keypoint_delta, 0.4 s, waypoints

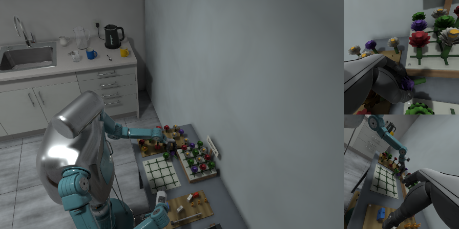R 16 1231 567, 3 97 26, 10 -26 96, 96, tips 15 -12 123, 21 106 124, 4 106 125. L 90 1400 1024, 21 90 -39, -63 -18 -76, 37, tips 15 -18 124, 21 -73 125, 4 -68 126. Base. Camera 1424, 5 70 71, 100 -6 0

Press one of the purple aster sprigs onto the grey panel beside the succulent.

R501500500497501500500500500t500500500i500500500 L501499500508504513488498488t500495499i500504500m500504499 B500500500
